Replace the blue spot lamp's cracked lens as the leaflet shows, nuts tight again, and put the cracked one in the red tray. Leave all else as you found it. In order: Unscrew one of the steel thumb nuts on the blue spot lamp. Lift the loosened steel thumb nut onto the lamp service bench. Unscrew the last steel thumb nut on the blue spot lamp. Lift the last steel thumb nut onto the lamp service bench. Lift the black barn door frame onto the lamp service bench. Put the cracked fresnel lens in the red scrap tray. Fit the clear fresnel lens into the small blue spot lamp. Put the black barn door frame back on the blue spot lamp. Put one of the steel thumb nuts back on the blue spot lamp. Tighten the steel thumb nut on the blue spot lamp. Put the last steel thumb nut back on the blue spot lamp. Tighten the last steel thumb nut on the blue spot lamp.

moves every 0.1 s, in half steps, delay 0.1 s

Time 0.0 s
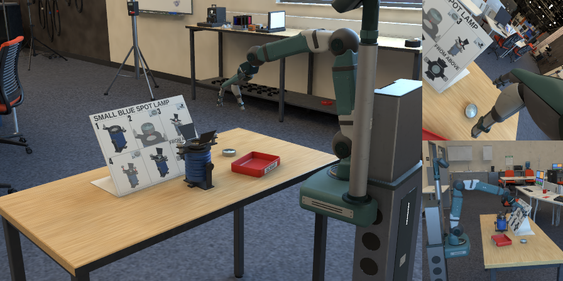C518 R514632756500600500424500565096t515488623i521606624m504606625e604562683

hold
R500498500
R500492500e500492500
R500484500e500484500
R500478500e500476500
R500470500e500470500
R500464500e500462500
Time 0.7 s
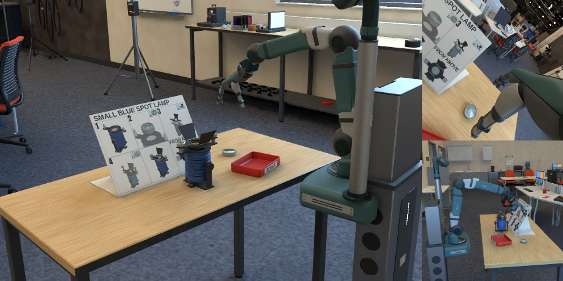C518 R514628756500600500424500565096t515488623i521606624m504606625e604557683

R500456500e500458500
R500450500e501458499
R500450500e501460499
R500458500e500460500
R500458500e500458500
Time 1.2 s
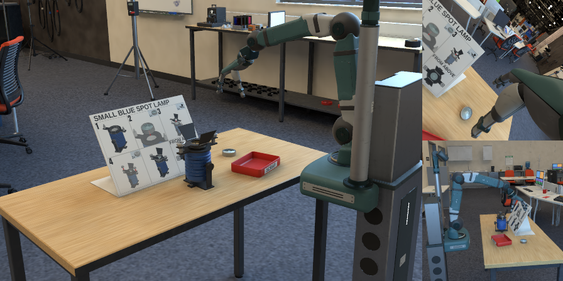C518 R514615755500600500424500565096t515488623i521606624m504606625e604546683

R500458500e500458500
R500458500e500458500
R500458500e500458500
R500460500e500458500
R500458500e500458500
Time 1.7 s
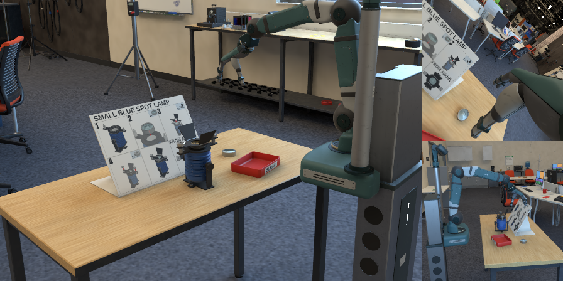C518 R514605755500600500424500565096t515488623i521606624m504606625e604537683

R500460500e500458500
R500458500e500458500
R500458500e500458500
R500456500e500458500
R500458500e500458500
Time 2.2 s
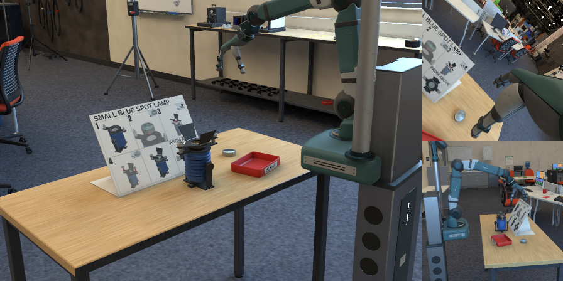C518 R514592755500600500424500565096t515488623i521606624m504606625e604523683

R500460500e500458500
R501458501e500458500
R501458501e500458500
R500458500e500458500
R500460500e500458500
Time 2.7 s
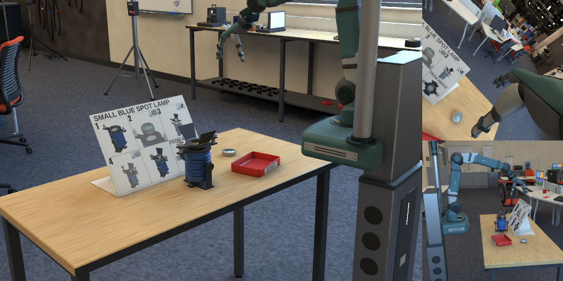C518 R514582756500600500424500565096t515488623i521606624m504606625e604514683

R500458500e500458500
R500458500e500458500
R500456500e500458500
R500458500e500458500
R500460500e500458500
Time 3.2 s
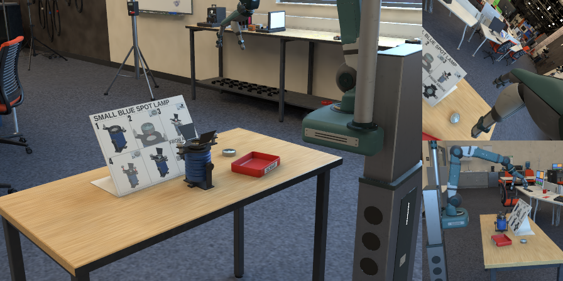C518 R514570756500600500424500565096t515488623i521606624m504606625e604500683

R500460500e500458500
R500458500e500458500
R500456500e500458500
R500458500e500458500
R500460500e500458500
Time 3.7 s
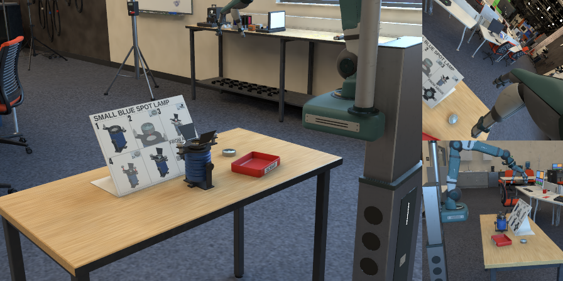C518 R514558756500600500424500565096t515488623i521606624m504606625e604489683

R500462500e500458500
R500466500e499458501
R500472500e499460501
R500478500e499472501
R500486500e500486500
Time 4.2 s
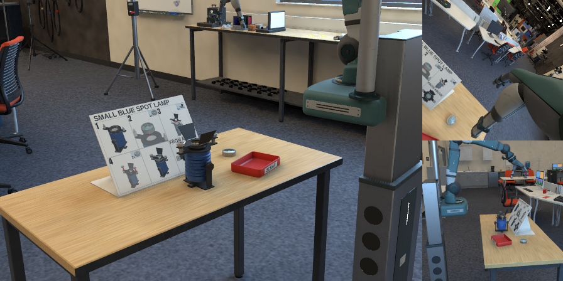C518 R514549755500600500424500565096t515488623i521606624m504606625e604479683

hold
hold
hold
Rm500499500
Ri498500500m500485500
Ri496500500m500453485
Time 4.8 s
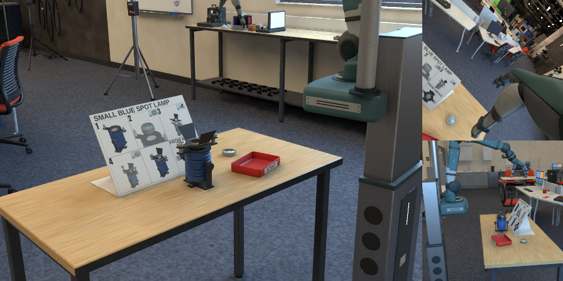C518 R514548755500600500424500565096t515488623i521606624m504603625e604478683

Ri495500500m501444465
Ri496500500m502456453
Rm502480462
hold
hold
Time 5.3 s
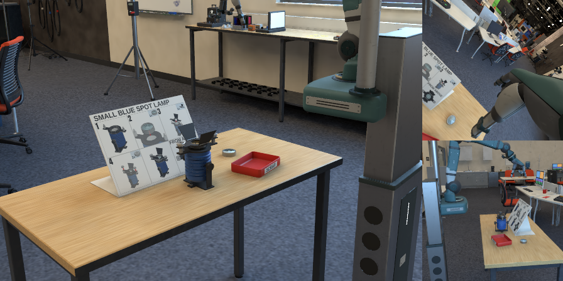C518 R514548755500600500424500565072t515488623i516605624m506544576e604478683

hold
B497500502
B489500508
B476500517
B464499526
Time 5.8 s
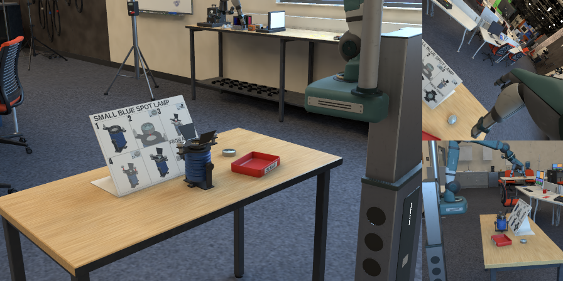C518 R515549750500600500422500563072t515488623i516605624m506543574e607478680

B454499534
R504496496 B446498539
B440498544
B436497546
B436497546
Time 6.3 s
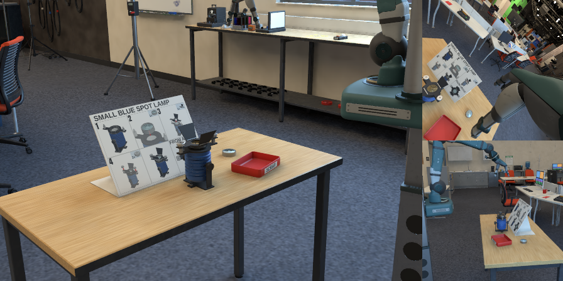C518 R528548715500600500414500550072t515488623i516605624m506543574e630478659

R500500500 B438497544
B442498540
B448498536
B459499530
B470499522
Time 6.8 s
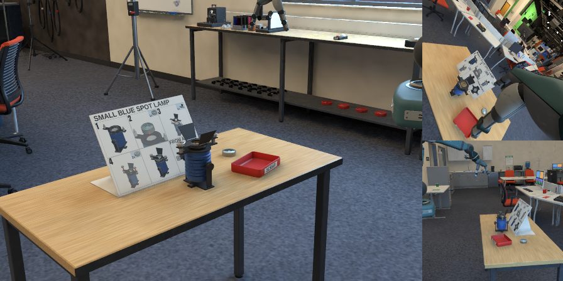C518 R545548685500600500408500538072t515488623i516605624m506543574e650478645

B481499513
R496502504 B493500506
B501500508
B505500520
B506500534
